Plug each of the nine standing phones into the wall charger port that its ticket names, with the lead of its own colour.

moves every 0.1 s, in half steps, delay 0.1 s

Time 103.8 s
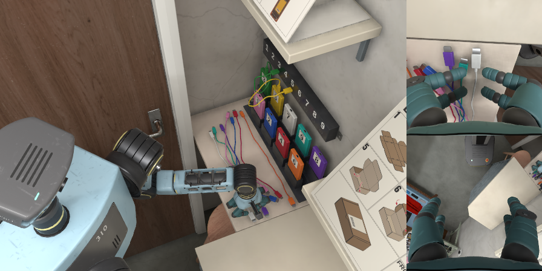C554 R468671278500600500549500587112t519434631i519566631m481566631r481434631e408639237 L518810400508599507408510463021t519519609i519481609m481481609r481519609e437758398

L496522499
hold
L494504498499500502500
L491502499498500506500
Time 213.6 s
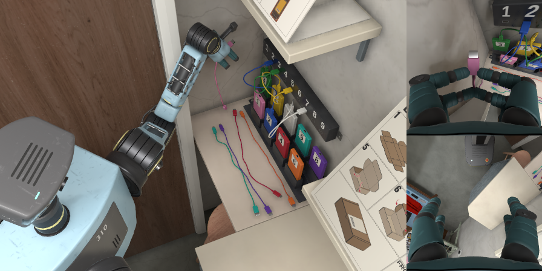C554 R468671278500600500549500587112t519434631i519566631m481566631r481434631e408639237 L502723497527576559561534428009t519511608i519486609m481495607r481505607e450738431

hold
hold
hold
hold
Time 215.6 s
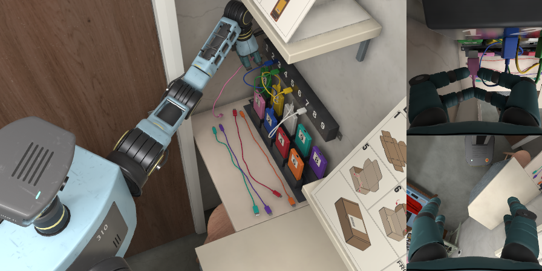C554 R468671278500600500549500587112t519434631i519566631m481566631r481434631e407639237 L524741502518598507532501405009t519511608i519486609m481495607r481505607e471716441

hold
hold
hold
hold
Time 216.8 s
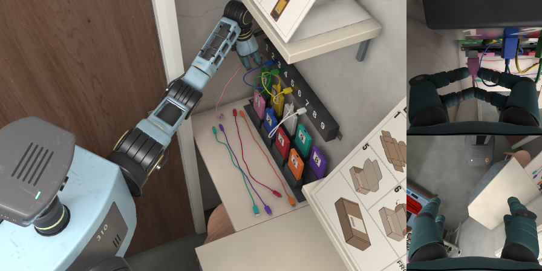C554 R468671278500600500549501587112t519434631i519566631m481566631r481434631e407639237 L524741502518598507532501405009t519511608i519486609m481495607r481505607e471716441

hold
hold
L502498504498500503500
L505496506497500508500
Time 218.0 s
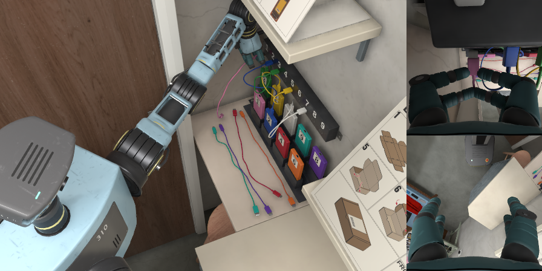C554 R468671278500600500549500587112t519434631i519566631m481566631r481434631e407639237 L526741503516598507532501405009t519511608i519486609m481495607r481505607e474711441

L512500504507500483500
L514500505507500483500
L517500507506500485500
L520502507505500486500
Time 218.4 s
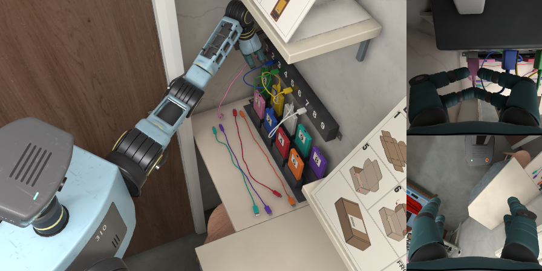C554 R467671278500600500549500587112t519434631i519566631m481566631r481434631e408639237 L527741504524597510533502405009t519511608i519486609m481495607r481505607e472714441

L524504507505500486500
L527504510504500488500
hold
L525504510501500496500
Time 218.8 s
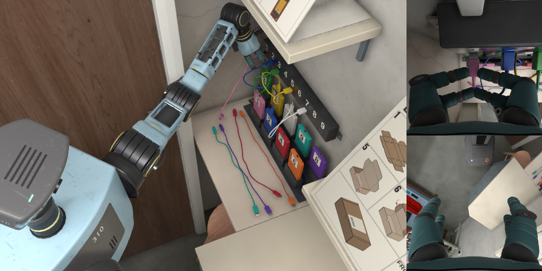C554 R466671278500600500548500587112t519434631i519566631m481566631r481434631e408639237 L528741504532594513533501406009t519511607i519486609m481495607r481505607e471718440

hold
hold
hold
hold
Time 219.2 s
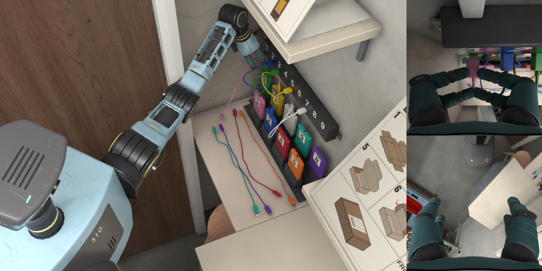C554 R466671277500600500548500587112t519434631i519566631m481566631r481434631e408639237 L528741504534593513533501406009t518511607i519486609m481495607r481505607e471718440

hold
hold
hold
hold
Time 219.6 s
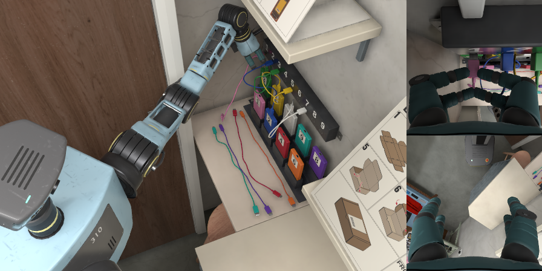C554 R466671277500600500549500587112t519434631i519566631m481566631r481434631e408639237 L528741504535593513533501406009t518511607i519486609m481495607r481505607e471718439

hold
hold
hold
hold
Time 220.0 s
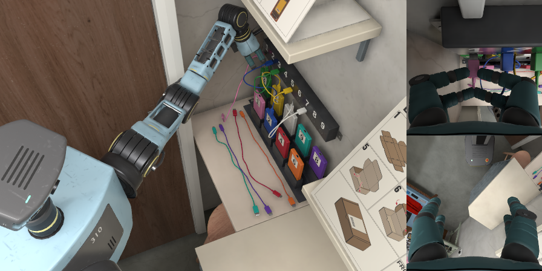C554 R466671277500600500549500587112t519434631i519566631m481566631r481434631e408639237 L529741504535593513533501406009t518511607i519486609m481495607r481505607e471718439

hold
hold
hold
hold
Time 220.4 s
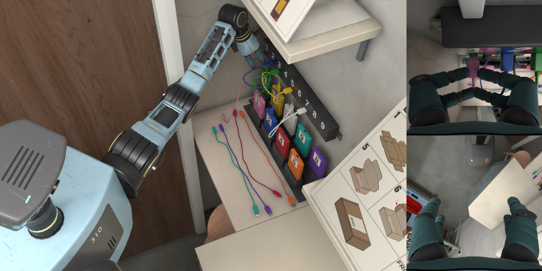C554 R466671277500600500549500587112t519434631i519566631m481566631r481434631e408639237 L529741504535593513533501406008t518511607i519487609m481495607r481505607e471718439

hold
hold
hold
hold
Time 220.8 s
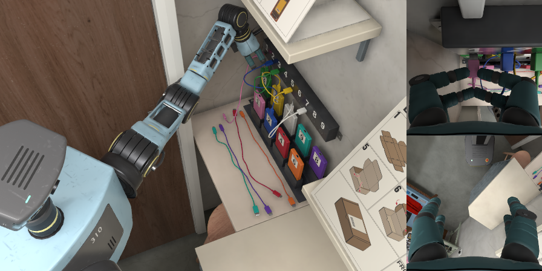C554 R466671277500600500549500587112t519434631i519566631m481566631r481434631e408639237 L529741504535593513533501406008t518511607i519487609m481495607r481505607e471718439

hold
L527508510502500501500
L529508511501500498500
L531508512
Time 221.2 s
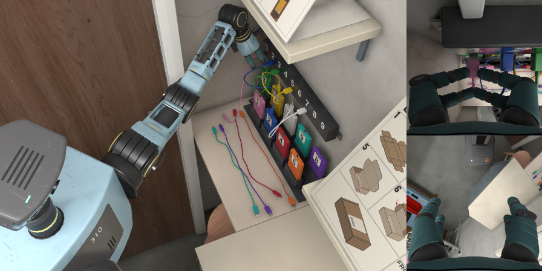C554 R466671277500600500549500587112t519434631i519566631m481566631r481434631e408639237 L529741504535593514533501406008t518511607i519487609m481495607r481505607e471719439

hold
hold
hold
hold
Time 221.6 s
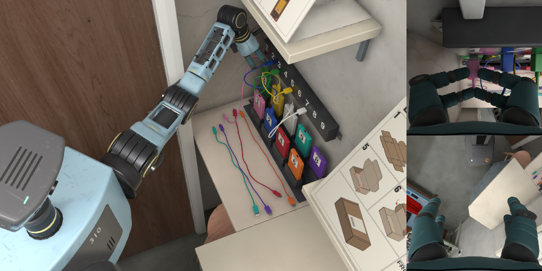C554 R465671277501600500549500587112t519434631i519566631m481566631r481434631e408639237 L529741504537592514534501406008t518511607i519487609m481495607r481505607e471719439

hold
hold
hold
hold
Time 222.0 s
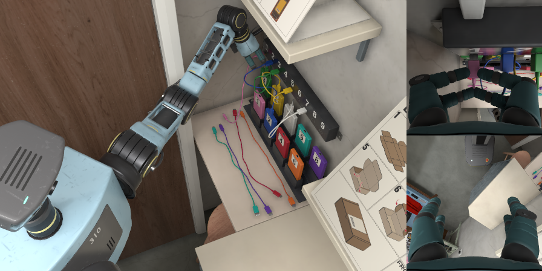C554 R465671277501600500549500587112t519434631i519566631m481566631r481434631e408639237 L529741504537592514534501406008t518511607i519487609m481495607r481505607e471719439

L514502505499502502500e492496504
L498500499
L489500495495500514500
L481498492490500527500
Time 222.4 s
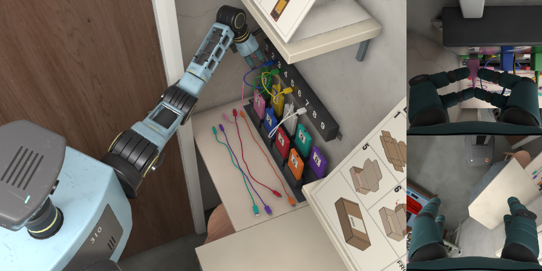C554 R466671278500600500549500587112t519434631i519566631m481566631r481434631e408639237 L529741504537592514533501406009t518511607i519487609m481495607r481505607e469720439

L475496487488500538500
L469496485486502540500
L467496484
L470496486495500511500
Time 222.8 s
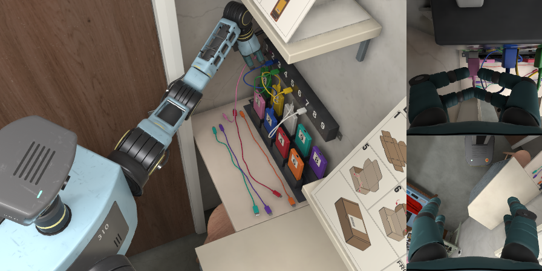C554 R468671278500600500549501587112t519434631i519566631m481566631r481434631e407639237 L525742503520598508532501405009t519511607i519486609m481495607r481505607e471714441

L480498493499500502500
hold
hold
hold
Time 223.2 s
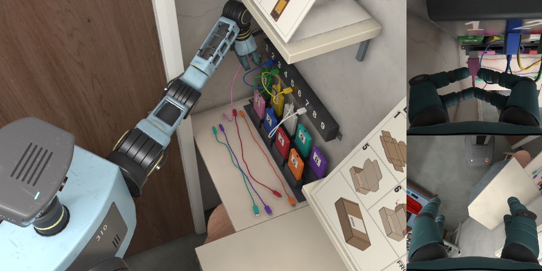C554 R468671278500600500549500587112t519434631i519566631m481566631r481434631e407639237 L522741502517598507533501405009t519511607i519486609m481495607r481505607e470716441

L497498498
hold
hold
hold
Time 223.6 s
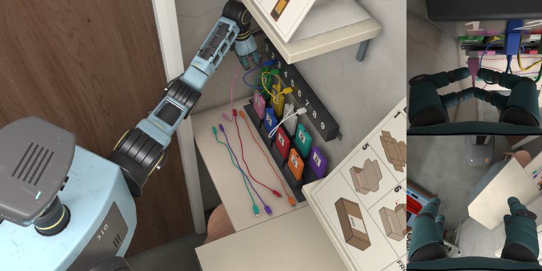C554 R468671278500600500549501587112t519434631i519566631m481566631r481434631e407639237 L522741502517598507532501405009t519511607i519486609m481495607r481505607e470716441

hold
hold
L507496500504498501500
L518494503509496501500
L520494502
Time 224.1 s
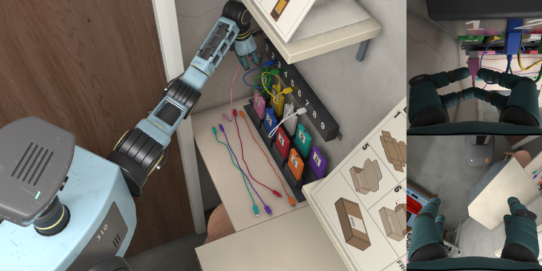C554 R468671278500600500549501587112t519434631i519566631m481566631r481434631e407639237 L522741502517598507533502405009t519511607i519486609m481495607r481505607e470716441

L518496503
L510496503503500500500
hold
L502498501
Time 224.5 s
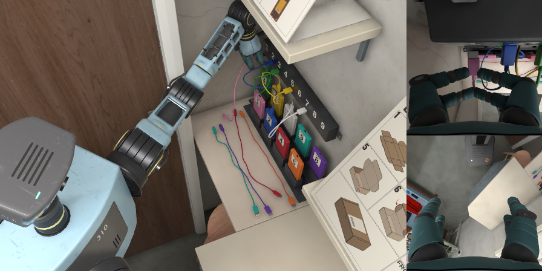C554 R468671278500600500549500587112t519434631i519566631m481566631r481434631e407639237 L526741503516598511534505406009t519511607i519486609m481495607r481505607e471714441

L503498502501500498500
L506498502502500497500
L508498503502500494500
L508498503503500492500
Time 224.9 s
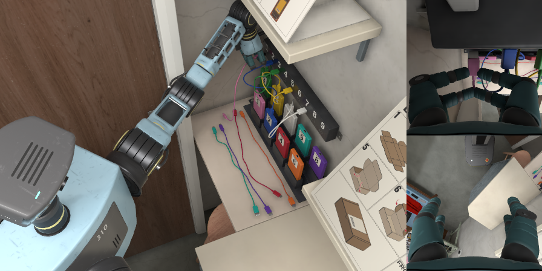C554 R468671278500600500549500587112t519434631i519566631m481566631r481434631e407639237 L527741503517598512534506406009t519511607i519486609m481495607r481505607e472714441

L509498504504500488500
hold
L508498503
hold
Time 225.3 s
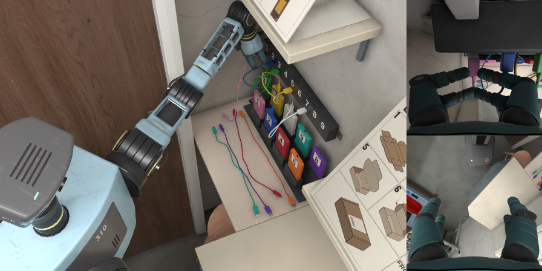C554 R467671278500600500549500587112t519434631i519566631m481566631r481434631e408639237 L528741504522597513534505406009t519511607i519486609m481495607r481505607e472715441

hold
hold
hold
L500498500
L495498497
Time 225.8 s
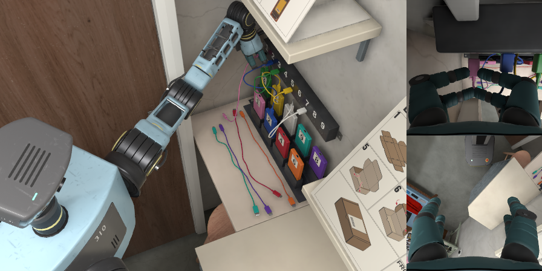C554 R467671278500600500549500587112t519434631i519566631m481566631r481434631e408639237 L528741504523596514534505406009t519511607i519486609m481495607r481505607e472715440

L483500493497500508500
L473498490496500512500
L468496487496500512500
L468494487
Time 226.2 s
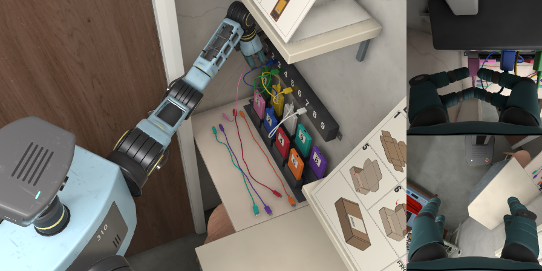C554 R468671279500600499549501587112t519434631i519566631m481566631r481434631e408639237 L527741503520597513534505406009t519511607i519486609m481495607r481505607e471716440

hold
L486498495
hold
hold
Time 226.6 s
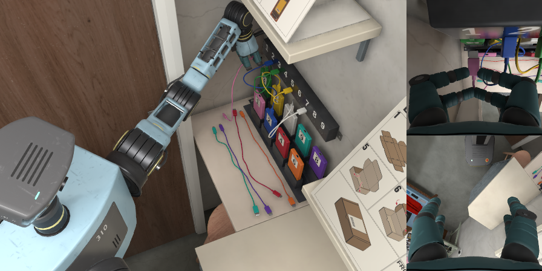C554 R468671278500600500549500587112t519434631i519566631m481566631r481434631e407639237 L523740502517598512534506406009t519511607i519486609m481495607r481505607e469717440

hold
hold
hold
hold
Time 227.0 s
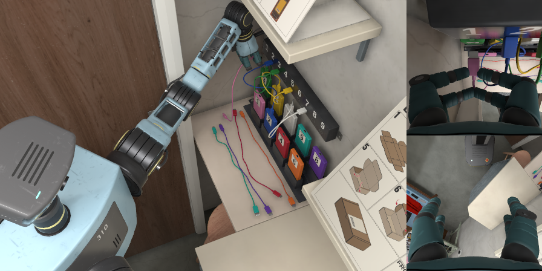C554 R468671278500600500549501587112t519434631i519566631m481566631r481434631e407639237 L523741502517598512534506406009t519511607i519486609m481495607r481505607e469717440

hold
hold
L505500503497500500500
L510500507497498500500
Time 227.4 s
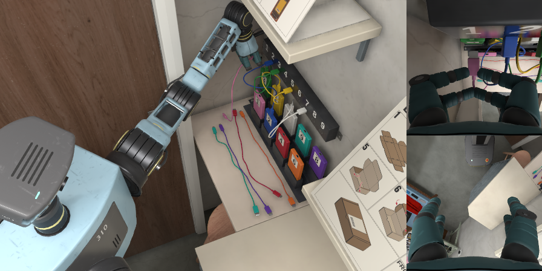C554 R468671278500600500549500587112t519434631i519566631m481566631r481434631e407639237 L523741502517598512534506406009t519511607i519486609m481495607r481505607e469717440

L511500508
L508500506
L508500503501500498500
L508498503502500494500
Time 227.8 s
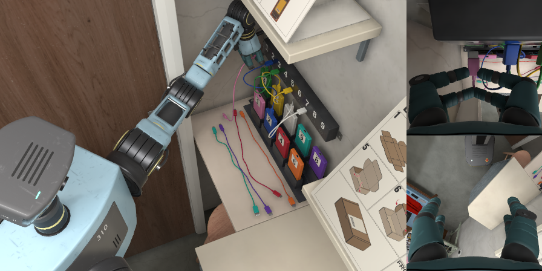C554 R468671278500600500549500587112t519434631i519566631m481566631r481434631e407639237 L525741503516598511535504406009t519511607i519486609m481495607r481505607e472714441

L509496504504500491500
L509496504505500489500
L506498502504500491500
L503498500
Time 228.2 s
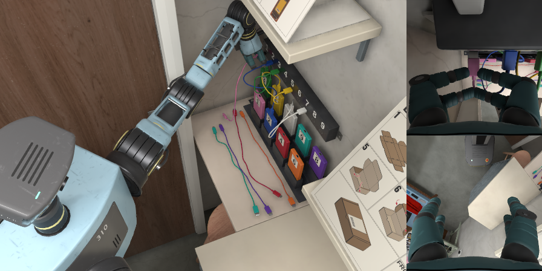C554 R468671278500600500549500587112t519434631i519566631m481566631r481434631e407639237 L527741504520597513535505406009t519511607i519486609m481495607r481505607e472715441

hold
hold
hold
L506500502501500496500
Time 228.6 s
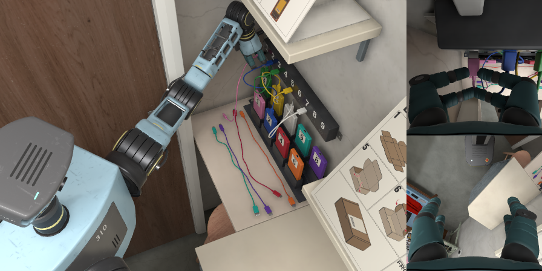C554 R468671278500600500549500587112t519434631i519566631m481566631r481434631e408639237 L527741504522597513535505406009t519511607i519486609m481495607r481505607e471716440

L509500504503500492500
L514500505504500491500
L518502506505500489500
L521504508504500488500
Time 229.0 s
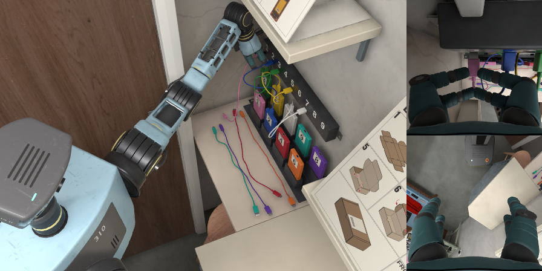C554 R467671278500600500549500587112t519434631i519566631m481566631r481434631e408639237 L528741504526595515535505407009t519511607i519486609m481495607r481505607e471717440

L523506509504500488500
L523506509
hold
hold
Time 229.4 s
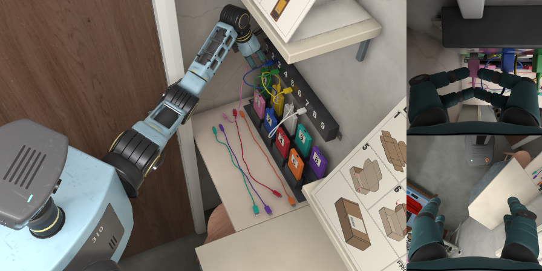C554 R466671277500600500548500587112t519434631i519566631m481566631r481434631e408639237 L528741504532593517536504407009t519511607i519486609m481495607r481505607e470719439

hold
L525506510500502500500
L527506510501502498500
hold
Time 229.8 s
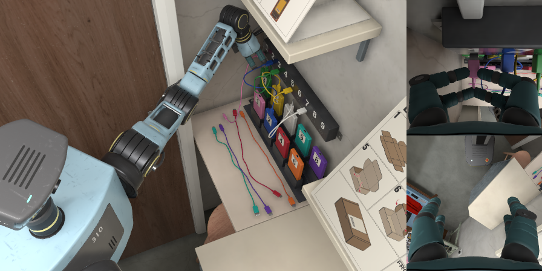C554 R466671277500600500549500587112t519434631i519566631m481566631r481434631e408639237 L529741504533593517536504407009t518511607i519487609m481495607r481505607e470720439

L527506510501500498500
hold
hold
hold
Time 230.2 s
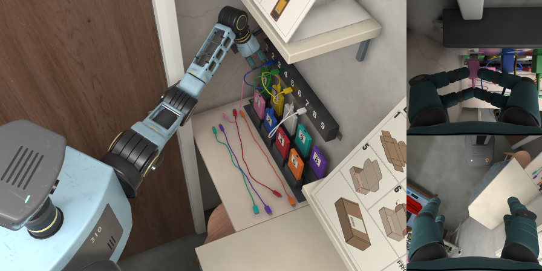C554 R465671277501600500549500587112t519434631i519566631m481566631r481434631e408639237 L529741504535592518536505407009t518511607i519487609m481495607r481505607e470721439

hold
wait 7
L512502504499500502500
L498498499
L488500496496500512500
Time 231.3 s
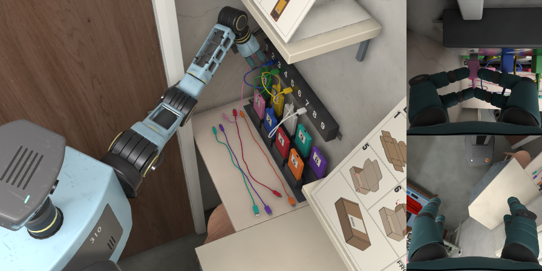C554 R466671277500600500549500587112t519434631i519566631m481566631r481434631e408639237 L529741504536591518536505407009t518511607i519487609m481495607r481505607e469721439

L481498492493502524500
L472498487488502533500
L467496484487500535500
L464494484489500526500e502470511
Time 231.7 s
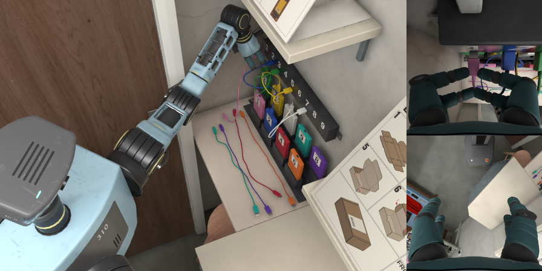C554 R468671279500600499549501587112t519434631i519566631m481566631r481434631e408639237 L527741504528595515535505406009t519511607i519486609m481495607r481505607e469720439

L469494488
hold
L490498497
hold
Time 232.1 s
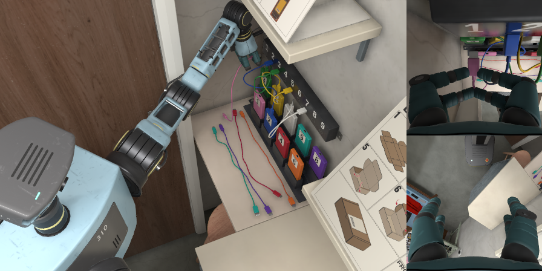C554 R468671278500600500549500587112t519434631i519566631m481566631r481434631e407639237 L522741502517598511534504406009t519511607i519486609m481495607r481505607e469717441

hold
hold
hold
hold
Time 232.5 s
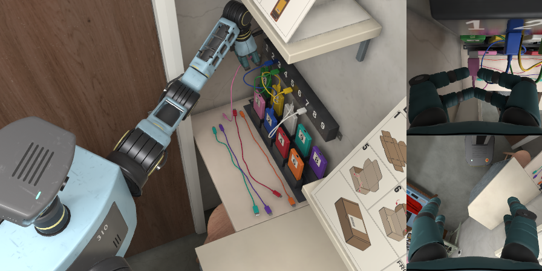C554 R468671278500600500549501587112t519434631i519566631m481566631r481434631e407639237 L522741502516598510534504406009t519511607i519486609m481495607r481505607e469717441

hold
hold
L506498499503500500500
L514496500504500501500
L519496501
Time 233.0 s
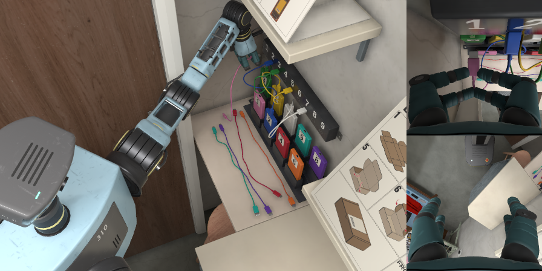C554 R468671278500600500549500587112t519434631i519566631m481566631r481434631e407639237 L522741502516598511534504406009t519511607i519486609m481495607r481505607e469717441

L518498503503500500500
L515498503
L510498503
hold
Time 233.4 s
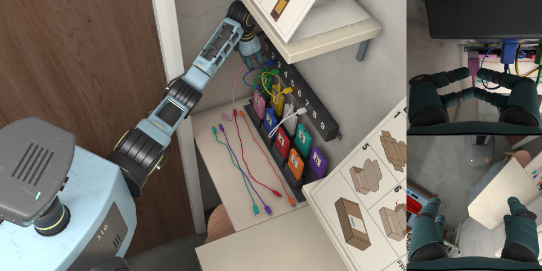C554 R468671278500600500549500587112t519434631i519566631m481566631r481434631e407639237 L525741502516598512534506406009t519511607i519486609m481495607r481505607e471715441

hold
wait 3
L497498500
L500498500
L503498502501500498500
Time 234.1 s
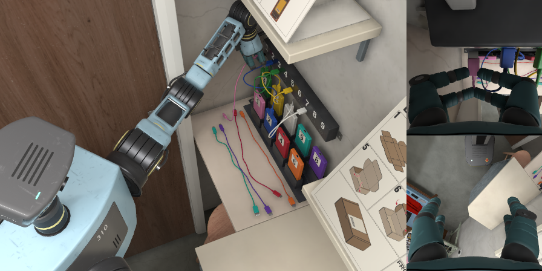C554 R468671278500600500549500587112t519434631i519566631m481566631r481434631e407639237 L526741503516598513534506406009t519511607i519486609m481495607r481505607e471714441

L506498502501500496500
L509498504503500492500
L510498503504500488500
L508498503
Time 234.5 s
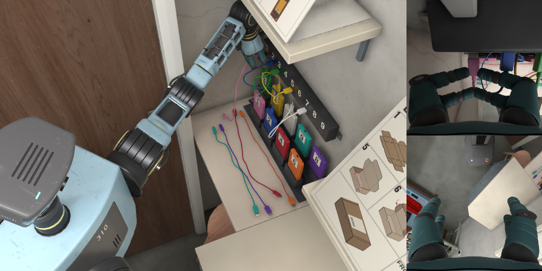C554 R468671278500600500549500587112t519434631i519566631m481566631r481434631e407639237 L528741503518598513535506406009t519511607i519486609m481495607r481505607e472714441

hold
hold
L504500501
hold
